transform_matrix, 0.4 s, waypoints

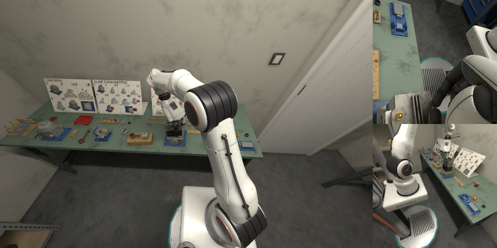R 541 257 1033, 14 15 -98, -61 -76 -20, 0, tips 22 54 155, 26 78 157, 9 64 89, -14 60 79, -31 60 72. Base. Head 3 49. Camera 18 161 1634, 65 3 -76, 5 -100 0
matrix: 0.777 -0.614 0.137 0.541 -0.629 -0.763 0.151 0.257 0.012 -0.204 -0.979 1.033; gripper: 0.000; thumb: 0.022 0.054 0.155; index: 0.026 0.078 0.157; middle: 0.009 0.064 0.089; ring: -0.014 0.060 0.079; little: -0.031 0.060 0.072
base: 0.000 0.000 0.000
head: 0.053 0.863

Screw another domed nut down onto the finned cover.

matrix: 0.152 -0.967 0.207 0.546 -0.988 -0.148 0.032 0.259 0.000 -0.209 -0.978 1.033; thumb: 0.026 0.066 0.149; index: 0.028 0.067 0.151; middle: 0.009 0.063 0.090; ring: -0.014 0.060 0.080; little: -0.030 0.059 0.072
